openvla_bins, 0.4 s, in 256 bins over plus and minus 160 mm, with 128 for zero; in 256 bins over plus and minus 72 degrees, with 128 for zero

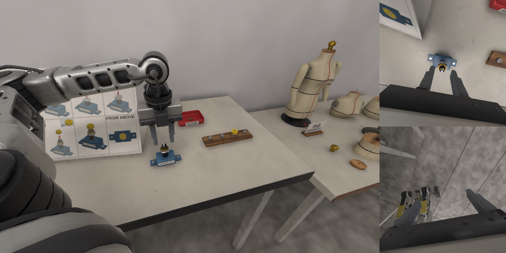R 445 260 63, 0 81 58, 79 36 -50, 110. L -79 38 460, -1 81 59, 96 -15 22, 38. Base. Head 38 36. Camera 395, 0 -81 -58

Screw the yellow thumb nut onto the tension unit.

128 128 128 128 128 128 255 176 99 135 128 128 128 88 128 128 128 128 128
